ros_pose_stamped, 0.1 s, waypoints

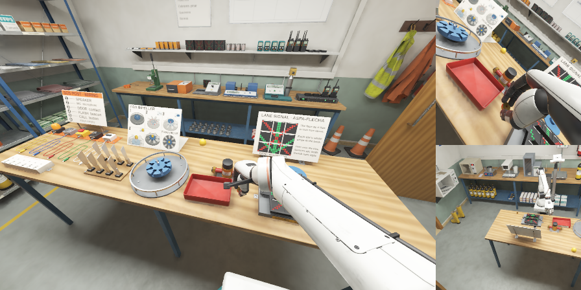R 433 171 129, 4 3 -100, 94 34 5, 16, tips 22 48 176, 34 84 178, 9 86 178, -15 60 79, -31 60 72. Base. Camera 25 176 655, 79 18 -59, 23 -97 0
pose: {position: {x: 0.4330, y: 0.1708, z: 0.1290}, orientation: {x: 0.576, y: 0.817, z: 0.024, w: 0.008}}
gripper: {position: 0.0158}
thumb: {thumb_x: 0.0218, thumb_y: 0.0480, thumb_z: 0.1759}
index: {index_x: 0.0343, index_y: 0.0844, index_z: 0.1775}
middle: {middle_x: 0.0089, middle_y: 0.0858, middle_z: 0.1776}
ring: {ring_x: -0.0146, ring_y: 0.0603, ring_z: 0.0793}
little: {little_x: -0.0314, little_y: 0.0597, little_z: 0.0721}
base: {forward: 0.0000, left: 0.0000, turn_left: 0.000}

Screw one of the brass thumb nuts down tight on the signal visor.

pose: {position: {x: 0.4531, y: 0.1402, z: 0.1342}, orientation: {x: 0.675, y: 0.737, z: 0.017, w: 0.018}}
gripper: {position: 0.0009}
thumb: {thumb_x: 0.0219, thumb_y: 0.0610, thumb_z: 0.1719}
index: {index_x: 0.0330, index_y: 0.0781, index_z: 0.1757}
middle: {middle_x: 0.0086, middle_y: 0.0790, middle_z: 0.1745}
ring: {ring_x: -0.0143, ring_y: 0.0601, ring_z: 0.0794}
little: {little_x: -0.0299, little_y: 0.0584, little_z: 0.0733}
base: {forward: 0.0000, left: 0.0001, turn_left: 0.000}
